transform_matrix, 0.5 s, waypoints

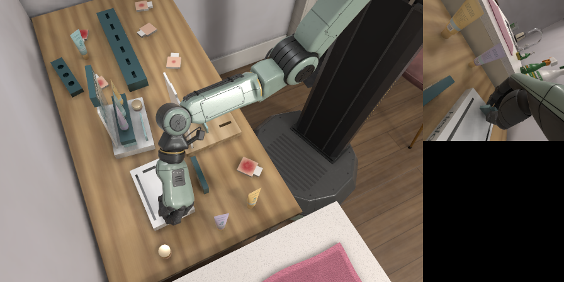R 751 -38 59, 43 -11 -89, 31 95 3, 7, tips 19 43 149, 31 68 150, 8 70 150, -14 52 67. Base. Camera 852 240 934, -33 -35 -88, -74 68 0
matrix: -0.844 0.315 0.434 0.751 0.295 0.949 -0.114 -0.038 -0.447 0.031 -0.894 0.059; gripper: 0.007; thumb: 0.019 0.043 0.149; index: 0.031 0.068 0.150; middle: 0.008 0.070 0.150; ring: -0.014 0.052 0.067
base: 0.000 0.000 0.000

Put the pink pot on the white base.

matrix: -0.844 0.315 0.434 0.751 0.295 0.949 -0.114 -0.038 -0.448 0.031 -0.894 0.059; gripper: 0.040; thumb: 0.019 0.025 0.149; index: 0.031 0.087 0.150; middle: 0.008 0.088 0.150; ring: -0.013 0.050 0.077
